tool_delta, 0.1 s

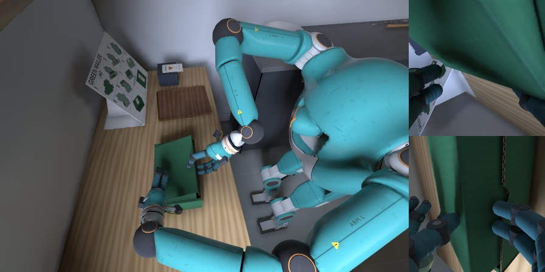R -32 594 314, -69 72 -10, 71 70 10, 34, tips 0 -27 146, 12 25 148, -12 24 147. L -165 610 262, -18 57 80, -40 70 -59, 73, tips 0 46 146, 12 -44 147, -12 -45 147. Base. Camera 1508, 0 80 60, 100 0 0

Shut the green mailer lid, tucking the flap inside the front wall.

R500504498484500500484t500504499i500499499m500500500 L500500500500500500499t500499500i500500500m500500500 B500500500
